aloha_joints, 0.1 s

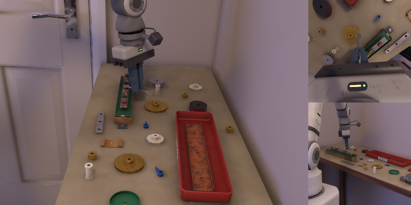R joints -14 23 110 -7 43 75, 559 108 62, 10 -6 -99, -82 -56 -5, 6. Torso joints 435. Base. Camera 367 -688 444, 26 85 -47, 96 -27 5
[-0.250, 0.405, 1.911, -0.129, 0.743, 1.314, 0.06, 0.435, 0.000, 0.000, 0.000]

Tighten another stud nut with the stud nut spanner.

[-0.247, 0.400, 1.917, -0.131, 0.760, 1.328, 0.00, 0.435, 0.000, 0.000, 0.000]
